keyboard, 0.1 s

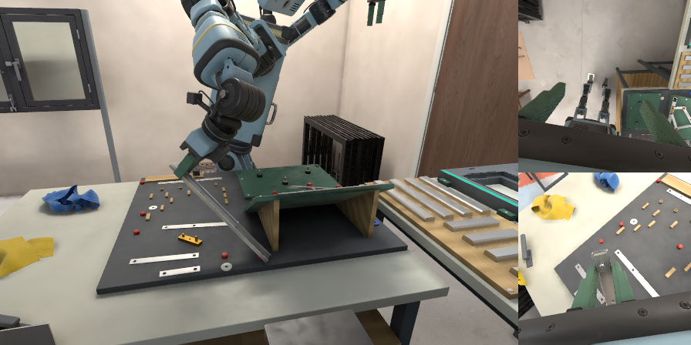R -165 239 608, -63 74 22, 34 1 94, 22. L 459 -111 1324, 0 100 0, -6 0 -100, 110. Base. Camera 445, 0 38 93, 100 0 0

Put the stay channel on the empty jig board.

R> a10 w7 e1 x3
